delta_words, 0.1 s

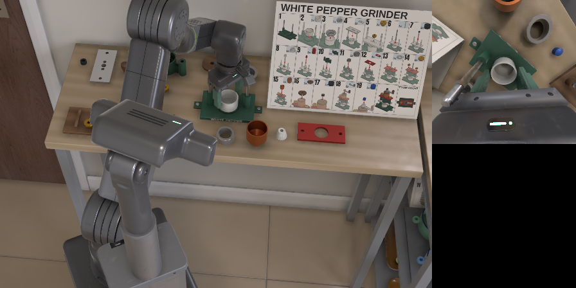R 45 1322 1142, 0 100 0, -77 0 -64, 65. Base. Camera 1372, 1 80 59, 100 -1 0

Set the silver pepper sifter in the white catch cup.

R right 2 up 28 away 4
